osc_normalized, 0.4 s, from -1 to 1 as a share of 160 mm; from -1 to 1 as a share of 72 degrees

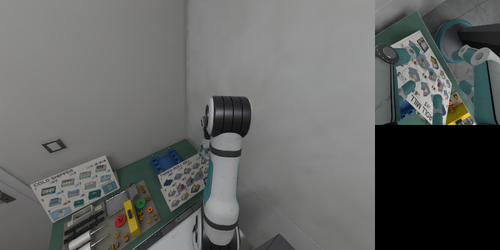R 380 -286 370, -22 -1 -98, -13 99 2, 87, tips 0 -57 147, 47 -15 147, 28 39 147, -28 39 147, -47 -15 147. Base. Camera 14 137 1033, 67 -44 -60, -55 -83 0

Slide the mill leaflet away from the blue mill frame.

[0.236, 0.185, -0.119, 0.010, 0.057, 0.029, 0.22, 0.000, 0.081, 0.000, -0.048, 0.016, 0.001, -0.025, -0.043, 0.001, 0.025, -0.043, 0.001, 0.048, 0.016, 0.001, 0.000, 0.000, 0.000]
